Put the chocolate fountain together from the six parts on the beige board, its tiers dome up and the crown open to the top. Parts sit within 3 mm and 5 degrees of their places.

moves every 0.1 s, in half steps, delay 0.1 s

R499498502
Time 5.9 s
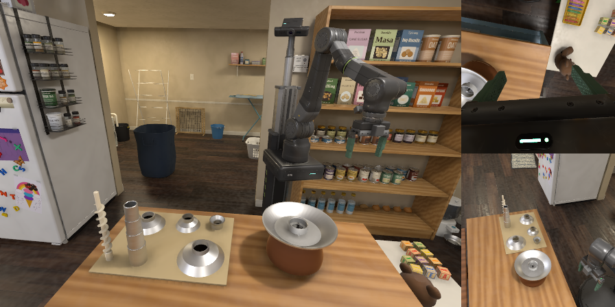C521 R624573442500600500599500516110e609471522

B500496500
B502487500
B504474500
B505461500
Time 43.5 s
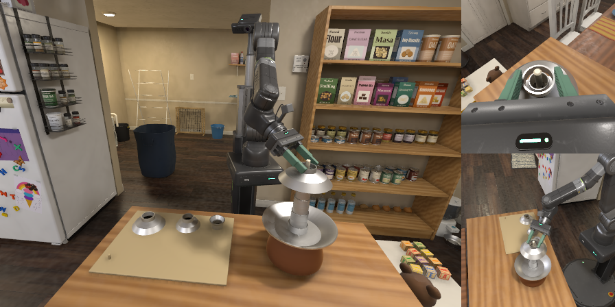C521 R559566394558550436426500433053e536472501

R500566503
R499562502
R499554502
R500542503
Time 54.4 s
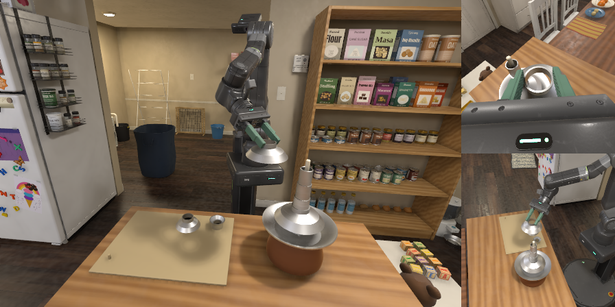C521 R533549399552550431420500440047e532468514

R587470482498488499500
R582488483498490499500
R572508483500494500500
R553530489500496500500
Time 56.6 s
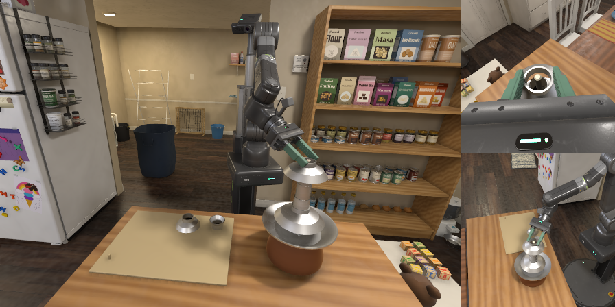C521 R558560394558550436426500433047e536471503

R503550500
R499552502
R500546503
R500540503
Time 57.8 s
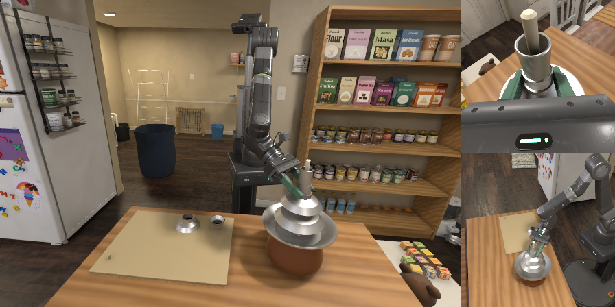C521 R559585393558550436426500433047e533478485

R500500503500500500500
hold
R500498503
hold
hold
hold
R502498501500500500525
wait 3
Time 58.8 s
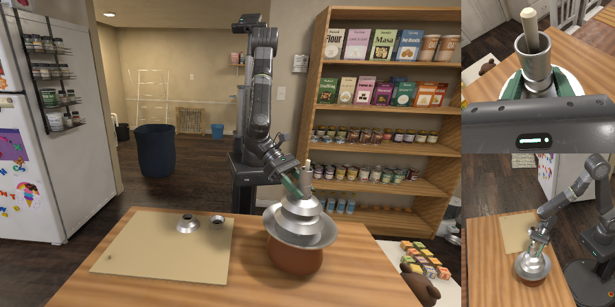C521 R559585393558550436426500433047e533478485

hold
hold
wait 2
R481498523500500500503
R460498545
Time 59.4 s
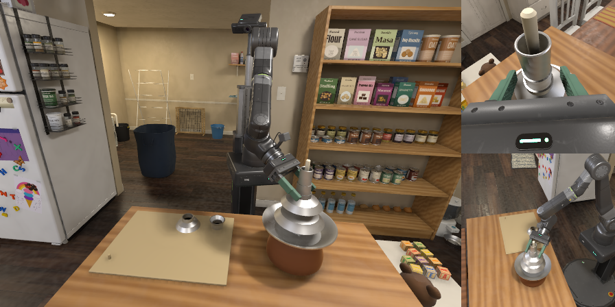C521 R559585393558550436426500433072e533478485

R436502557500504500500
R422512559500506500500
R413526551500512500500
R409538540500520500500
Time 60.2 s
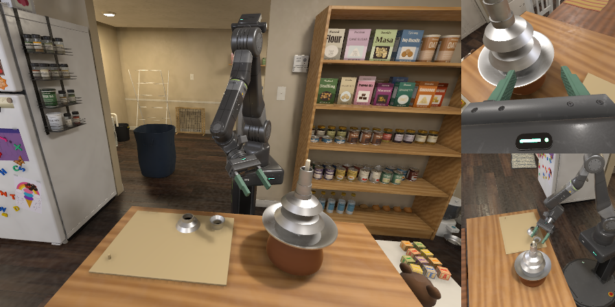C521 R525595413544550425414500449075e516478490

R405542535500530500500
R405542535500530503500
R406542538500528503500
R407542539500528500500
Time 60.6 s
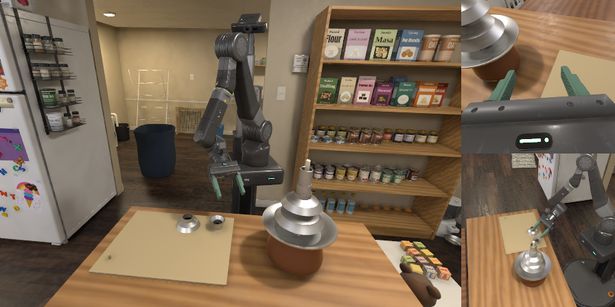C521 R503604421527550417405500469075e501484489

R406542538500530500500
R406542538500528500500
R408542537500522500500
R412540535500518500500
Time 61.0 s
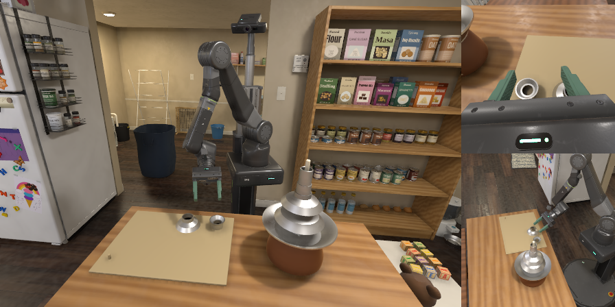C521 R482614429509550414400500490075e485491491

R432532529502512501500
R456522520
R480510510
R495502504
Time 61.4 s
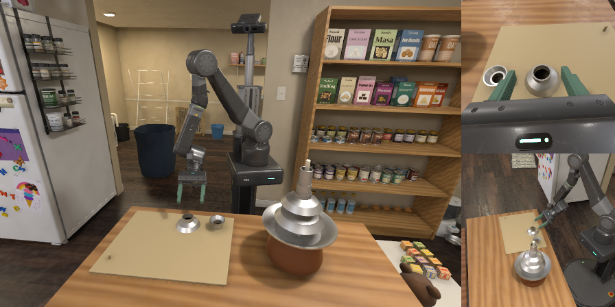C521 R466621435501550413400500499075e473498495

hold
hold
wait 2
R503498500
R506498499
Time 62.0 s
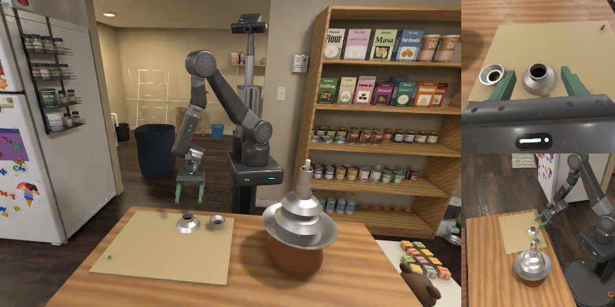C521 R465622436501550414400500499075e473498495

hold
R503500500
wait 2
R501512488500500500492
R502524474
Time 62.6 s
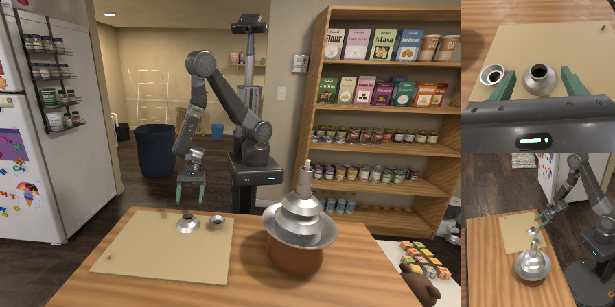C521 R466622435501550414400500499075e473498495

R502532467497500500500
R502534467
R502528474
R501518481
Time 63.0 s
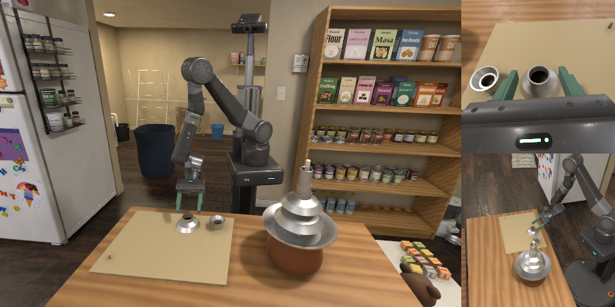C521 R466628429501549413400500499067e469505488

R501512486
R503510490
R504506495
hold
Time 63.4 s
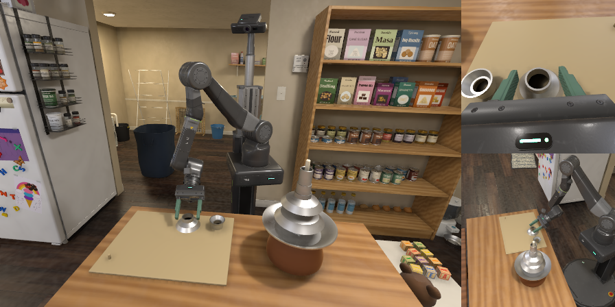C521 R466632425501549413400500499067e468509485

hold
R500498503500500500460
R502498501500500500460
R500498500500500500460
hold
R502498501500500500460
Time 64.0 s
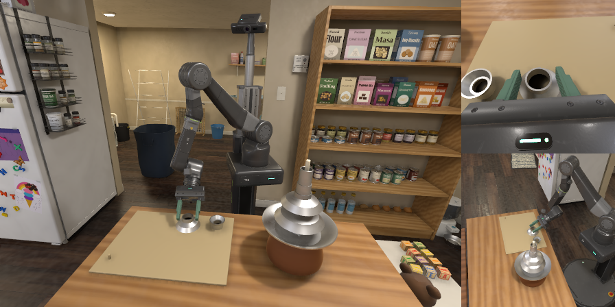C521 R466632425501549413400500499047e468509485

R502498501500500500490
R502500501500500500490
R502500501500500500490
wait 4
R502472501
R502442501
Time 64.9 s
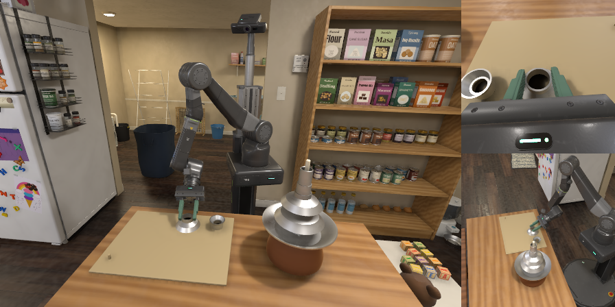C521 R466632425501550413400500499042e468509485

R504416501
R507402500500496500500
R517398497500492500500
R529402491500488500500
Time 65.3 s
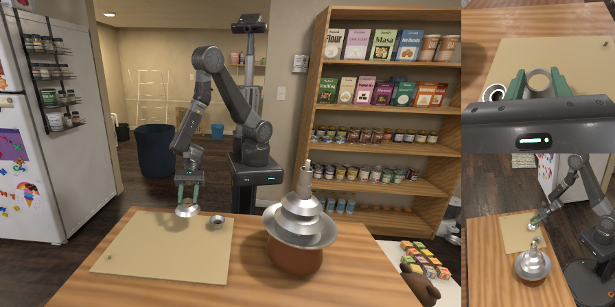C521 R467613425503550413400500497042e480494491

R546406484499484502500
R559412481499482502500
R567420480500480500500
R568424478500478500500
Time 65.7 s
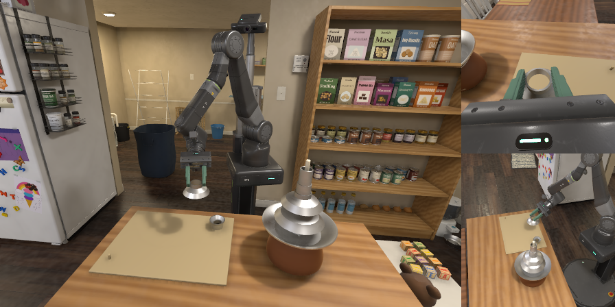C521 R477593421513550414401500485042e499480499

R569424476500480500500
R571426478500480500500
R574430477500480500500
R574432477498480499500
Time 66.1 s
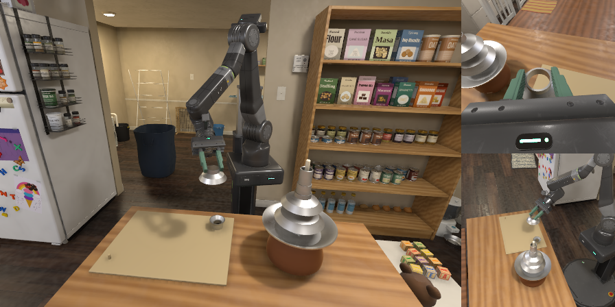C521 R493576416526550417405500470042e515473506

R575434478498480499500
R575436478500480500500
R577442477500482500500
R578446475500482500500
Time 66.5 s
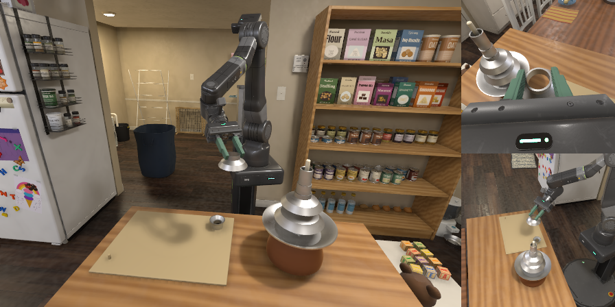C521 R509562410538550422410500456042e526469512

R580450475500480500500
R582454476498480499500
R582460476498482499500
R582466476500484500500
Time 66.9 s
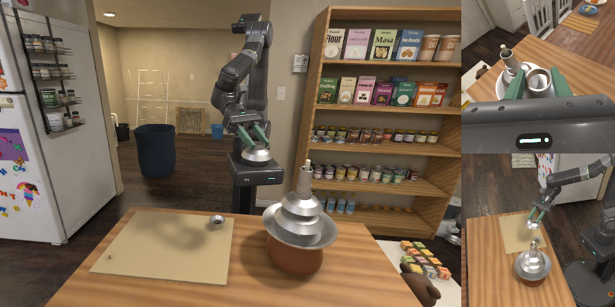C521 R527552405549550428417500444042e532468516

R583472474500484500500
R583480474498486499500
R580490475498490499500
R576500474500492500500
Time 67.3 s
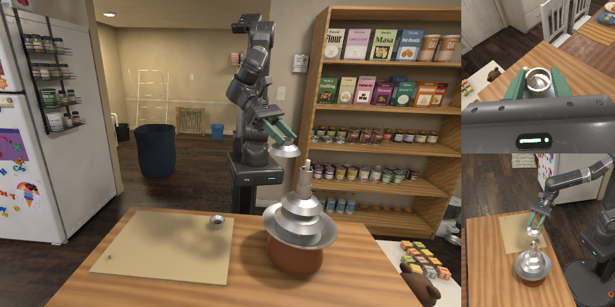C521 R545547398557550434424500435042e535468515

R563518479
R547534487
R528542493
R514542498
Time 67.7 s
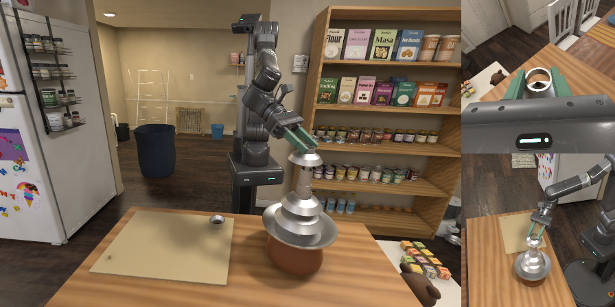C521 R558552394558550436426500433042e537469509

R506538499
R502532501
R500518503
hold
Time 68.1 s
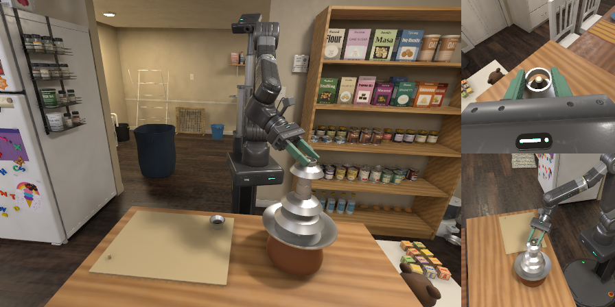C521 R559560393558550436426500433042e537471504

hold
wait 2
R499498502
R498498503
hold
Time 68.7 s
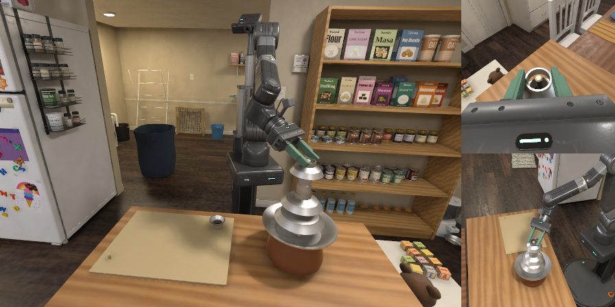C521 R559560393558550436426500433042e536471503

hold
hold
R502508501
R502516501
R502522501498500499500
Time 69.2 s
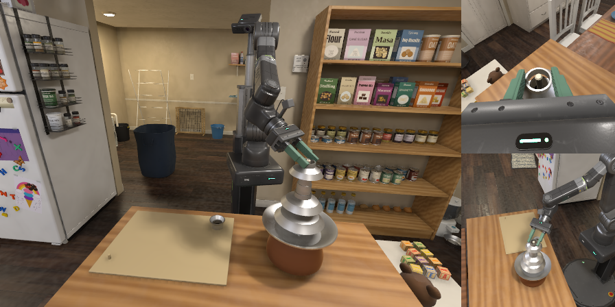C521 R559562394558550436426500433042e536471503

R499524502
R499530502
R500532503
R500530503
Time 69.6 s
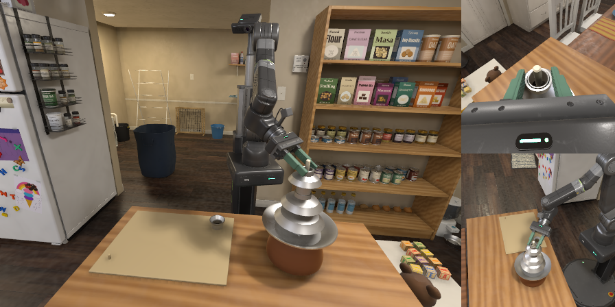C521 R559568393559549436426500433042e535472499

R500526503
R500518503
R500512503
R500506503
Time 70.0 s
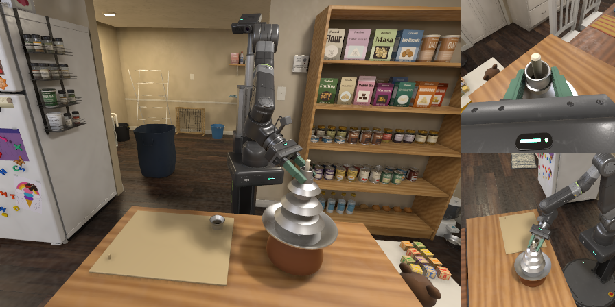C521 R559573393559549436426500433042e535474494

hold
hold
R499500502500500500525
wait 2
R502500501
